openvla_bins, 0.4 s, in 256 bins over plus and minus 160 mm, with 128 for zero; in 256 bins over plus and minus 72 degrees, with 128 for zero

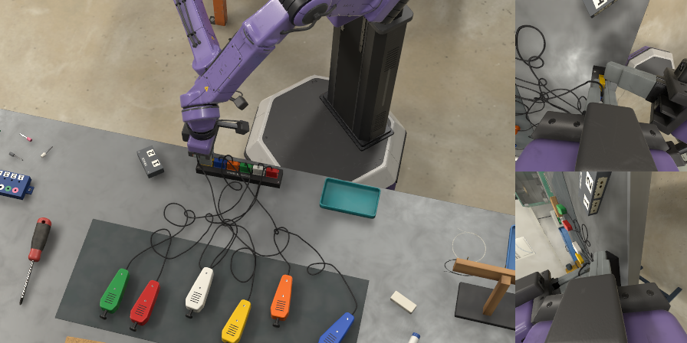R -143 -44 2006, -18 98 2, 12 0 99, 0. L -118 -33 1982, 2 50 87, 22 -85 48, 9. Camera 1755, -2 -49 -87

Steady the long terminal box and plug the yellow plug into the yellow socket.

128 128 128 128 128 128 0 128 132 135 128 129 128 0
